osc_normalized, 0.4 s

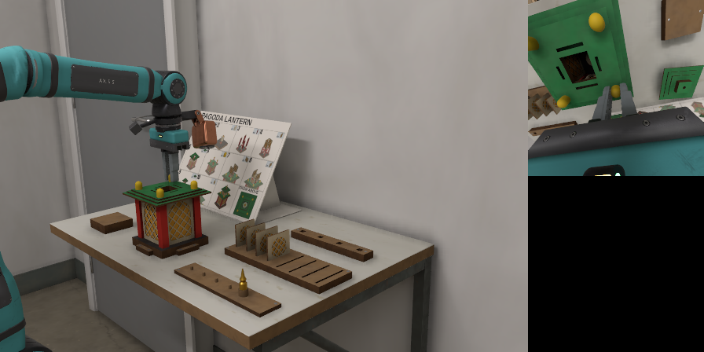R 491 169 159, 0 0 -100, -22 98 0, 16. Camera 22 -1142 502, 48 84 -25, 87 -50 -2

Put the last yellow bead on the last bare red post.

[-0.001, 0.000, 0.001, 0.000, 0.000, 0.000, 0.51]
